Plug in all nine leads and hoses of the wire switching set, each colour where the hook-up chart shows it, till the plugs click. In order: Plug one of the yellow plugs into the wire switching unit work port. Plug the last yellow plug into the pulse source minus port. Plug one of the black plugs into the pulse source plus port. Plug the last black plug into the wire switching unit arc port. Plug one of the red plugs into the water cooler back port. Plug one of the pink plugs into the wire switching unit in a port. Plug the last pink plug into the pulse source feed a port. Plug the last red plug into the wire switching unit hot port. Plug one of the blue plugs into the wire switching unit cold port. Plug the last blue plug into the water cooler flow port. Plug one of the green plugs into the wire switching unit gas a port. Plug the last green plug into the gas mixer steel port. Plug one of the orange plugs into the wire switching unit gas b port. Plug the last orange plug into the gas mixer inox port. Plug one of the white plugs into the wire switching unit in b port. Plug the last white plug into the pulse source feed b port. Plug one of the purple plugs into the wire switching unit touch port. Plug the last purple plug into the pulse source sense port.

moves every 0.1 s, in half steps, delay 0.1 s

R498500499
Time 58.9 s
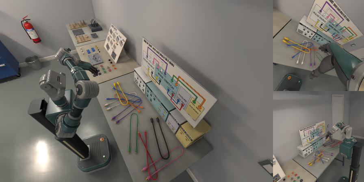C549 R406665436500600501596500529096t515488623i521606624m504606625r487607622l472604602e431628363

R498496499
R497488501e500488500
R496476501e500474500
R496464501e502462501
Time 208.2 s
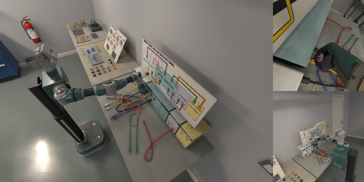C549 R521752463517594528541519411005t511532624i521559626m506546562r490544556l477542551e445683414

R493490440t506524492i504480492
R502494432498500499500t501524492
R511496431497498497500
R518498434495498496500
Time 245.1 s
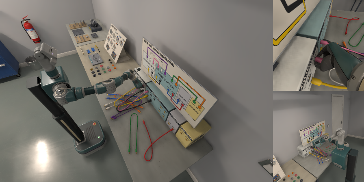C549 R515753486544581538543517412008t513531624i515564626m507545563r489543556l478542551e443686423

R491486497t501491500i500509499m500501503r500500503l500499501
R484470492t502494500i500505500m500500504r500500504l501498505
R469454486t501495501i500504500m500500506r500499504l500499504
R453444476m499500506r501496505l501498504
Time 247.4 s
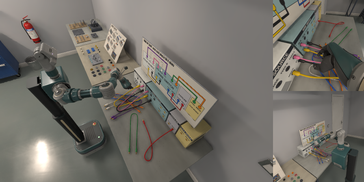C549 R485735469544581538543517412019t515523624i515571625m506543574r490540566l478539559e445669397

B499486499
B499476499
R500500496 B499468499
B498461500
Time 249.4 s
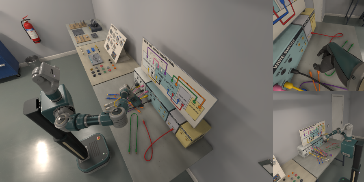C549 R510735417545581537543517411019t515523624i515571625m506543574r490540566l478539559e470669345

hold
hold
hold
R497500501
R498508499e500512500
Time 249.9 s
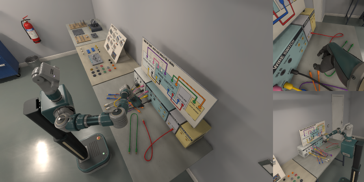C549 R511735416545581537543517411019t515523624i515571625m506543574r490540566l478539559e470669344

R498524499e500528500
R496540501e500544500
R497550501e502550501
R497550501e501548503
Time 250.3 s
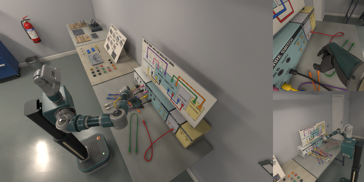C549 R511740416545581537543517411019t515523624i515571625m506543574r490540566l478539559e470674344

R497546501e501544503
R496536501e500540500
R496520501e499530497
hold
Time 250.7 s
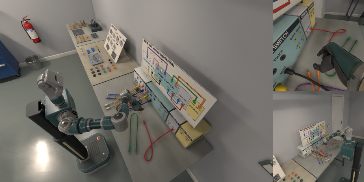C549 R511750416545581537543517411019t515523624i515571625m506543574r490540566l478539559e470684344

hold
hold
R497500501
hold
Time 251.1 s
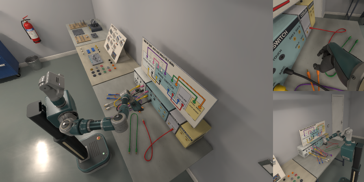C549 R510751416545581537543517411019t515523624i515571625m506543574r490540566l478539559e470685344

R502500490500498500500
R506502472502496501500
R508504460504488506500
R510506461510474514500
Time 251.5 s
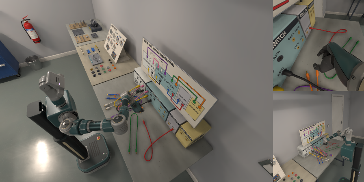C549 R512752413543581539545518412019t515523624i515571625m506543574r490540566l478539559e470685341

R510504465511462521500
R512504468511456523500
R512506473509454522500
R511508474506454519500
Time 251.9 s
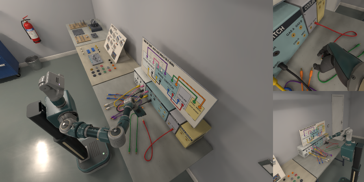C549 R513753406518582554563533429019t515523624i515571625m506543574r490540566l478539559e468687323

R511508476503452514500
R508508477500450511500
R508510477499448504500
R508512479497448497500
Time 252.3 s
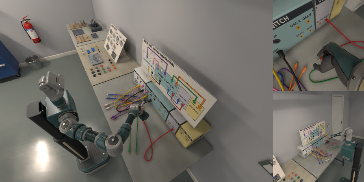C549 R515755401489582556580541456019t515523624i515571625m506543574r490540566l478539559e464690312

R505514481496450488500e490510475
R504512482499452480500e487506472
R501512485501454473500
R499514485505458470500
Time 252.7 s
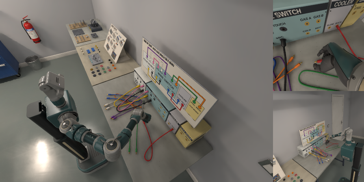C549 R516758396479584549594531487019t515523624i515571625m506543574r490540566l478539559e462692306

R498516487509460469500
R500518489514462469500
R498524493515464469500
R498532495514468473500
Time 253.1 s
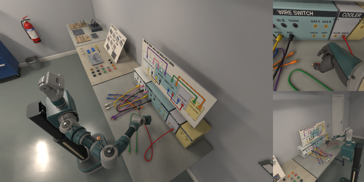C549 R517762394484585549598509517019t515523624i515571625m506543574r490540566l478539559e458697299

R497540497511478481500
R496544499
R496534501
R497516501
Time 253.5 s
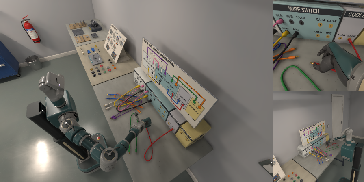C549 R517770393486584553595497530019t515523624i515571625m506543574r490540566l478539559e457702296

hold
R495500502
hold
hold
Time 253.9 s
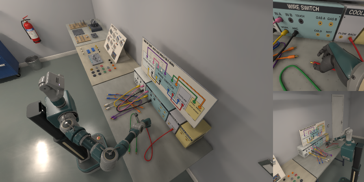C549 R517772393486584553595497530019t515523624i515571625m506543574r490540566l478539559e457703297

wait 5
R491510501500498500500t500503500i500497500
R489520500500496500500t500505499i500496499
R490530498500496500500t501514497i501487497m500500498r500500498l500501498
R494530500t500502500i500498500m500501500r499500500l501500500
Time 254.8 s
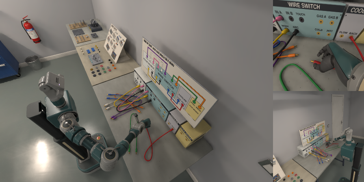C549 R516774393485584553595497531015t515525624i515568625m506543574r490540566l478539559e457703297

R495530502t501508498i501493498m500500499r500500499l501500499
R497524503t500494502i499505502m500500502r500500501l500500501
R496514501t500495501m500500501r500500501l500500501
Rt499493502i499506502
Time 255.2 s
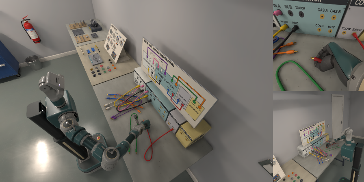C549 R516780393485584553595497532005t516532623i516562624m506543573r490540565l479539559e458706298

Rt498493501i500502500
Rt497493501
Rt497492501
R496506501t496492501
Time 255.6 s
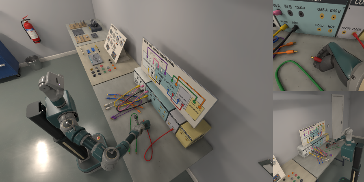C549 R516780393485584553595497532011t517529624i516567625m506544574r490540566l479539560e458706298

R496508501t496494501
Rt498501501i500495500
Rt498502501
Rt498503500i500495500
Rt497504500i500495500
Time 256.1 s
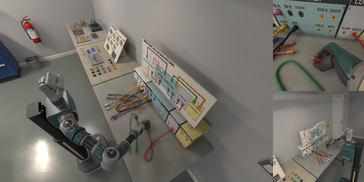C549 R516780393485584553595497532009t517530624i516564626m506544574r490540566l479539560e458706298

Rt497504500i500495500
Ri500494500
Rt498508497i501491497
Rt500524491i504477490m500500497r500500497l500501498
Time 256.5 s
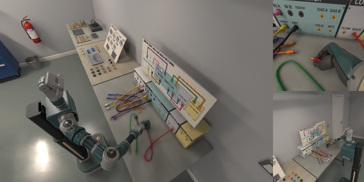C549 R516780393485584553595497532006t518531625i515560626m506544574r490540566l479539560e458706298

Rt502537481i507465480l501500497
Rt503540479i508464478m500500497r500500497l501500497
Ri508463478m500500497r500500497l501501498
Rm500500497r500500497l501500498
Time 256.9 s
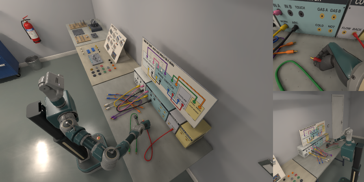C549 R516780393485584553595497532003t518533624i516558625m506544571r490540563l479539557e458706298

R496504501m500500497r500500497l500500498
R496498501e500492500
R496496501m500500497r500501497l500500498e503490503
hold
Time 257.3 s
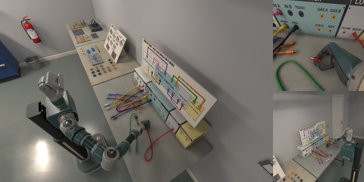C549 R516780393485584553595497532002t518534624i516558625m506544568r490540560l479539554e458706298

Rt501531486i507469484m500500497r500501497l500501498
Rt500524491i505476489m500500497r500501497l500501498
Rt498518494i503482493
R497484503502502501500t499518494m500501498r499501499l500501499
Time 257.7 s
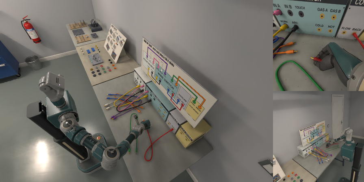C549 R516780393485584553595497532003t518533624i516558625m507544565r490541557l478540552e458705298

R499462504503508503500t500519493r499502500
R502436507506518507500
R508418514509528512500
R513414517514534514500
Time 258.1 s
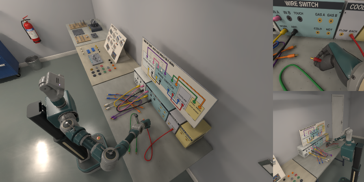C549 R517773393486582556597499526004t517533624i516559625m507545563r490543556l478541551e457704296

R518420521516538514500t501521492i504480491
R520426522516540514500t501519493i503482492l500501500
R518428526517540512500
R519430528517538511500t502521492i503479491
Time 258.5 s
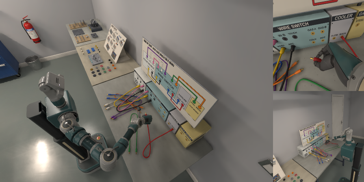C549 R521755398495574567600508499004t516533624i517559625m507545563r490543556l478542551e457702296

R520428533517538511500t502519494i504481493e518486528
R522424540516540510500i503481493e524480541
R524420551514538509500e529472555
R521458548502536505500t503520493i500478491e532484565
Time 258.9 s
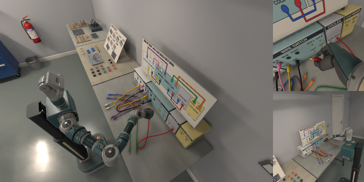C549 R527740404510565575595517473004t516533624i520559626m507545563r490543556l478542551e460699302

R514518533485534499500t504525490i502475488e529498566
R506566507476534496500t504521492i502479491
R504580478474536495500t505525490i505475489
R504580459475538499500t504523491i504478490
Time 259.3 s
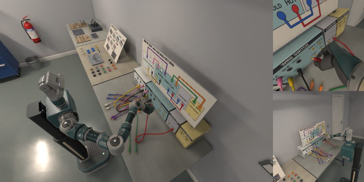C549 R531741411527570566584515449004t517533624i516559625m507545563r490543556l478542551e466697316

R510576450476538502500t503525490i504476489
R519570454478540503500t503528487i505472486
R529570455482540504500t503526489i501473487
R549564471485536505500t504528488i502471486
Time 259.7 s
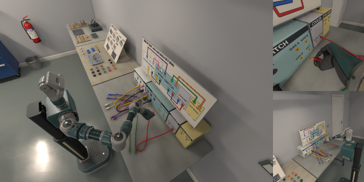C549 R535757400543579543566505425003t517534624i519559626m507545563r490543556l478542551e469702323

R569556491488530504500t504526489i504474488
R569540510493520502500t505528488i505472487
R553522517497510501500t505532485i506469484
R531504514t505535483i507465481
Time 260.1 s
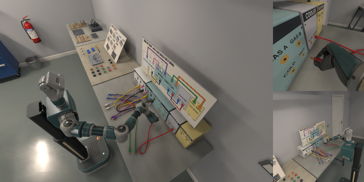C549 R548770397548584527549500413003t518534624i516559625m507545563r490543556l478542551e471708338

R512498507t505538479i509462477
Rt504535483i508465481
Rt502527488i506472486m500500499r500500499l500500499
Rt500519493i504479491
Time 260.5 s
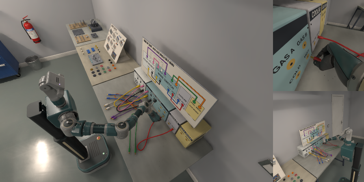C549 R553771398548584526548500412002t520535624i516559625m507545563r490543556l478542551e471710343

Rt499517494i503481493
Rt500519493i504479491l501500500
Rt500518494i503481492m500500501
Rt501520493i503478491
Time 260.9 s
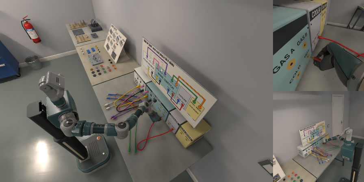C549 R553771398548584526548500412003t519534624i516559626m507545562r490543555l477542550e471710343

Rt502518494i501480492
Ri503481493
R498496499t503521492i504479491r500500501
Rt504525490i505476489
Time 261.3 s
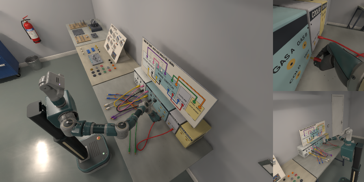C549 R553771398548584526548500412004t518533624i516559626m507545562r490543555l478542550e471710343

Rt504529487i506472486
Rt503527489i505474488
Rt501518494i503482493m500500499r500500499
Rt501519493i503481492
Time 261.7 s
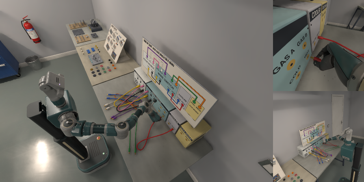C549 R553771398548584526548500412003t519534624i516559625m507545562r490543556l478542550e471709343

Rt501519494i503482493
Rm500500501
hold
Rt502519493
